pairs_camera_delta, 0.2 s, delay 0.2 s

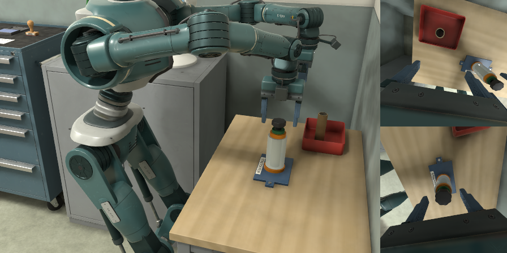R 254 -19 1164, 1 89 45, 96 13 -27, 76. L 356 -134 1302, 1 90 44, -32 42 -85, 110. Base. Camera 1469, 0 -90 -44

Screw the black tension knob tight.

R: position x=-19 y=-57 z=-45 rotation rx=-0.3 ry=-0.1 rz=-0.1 grip=+33 | L: position x=+0 y=+0 z=+0 | base forward=+0 left=+0 turn_left=+0.0
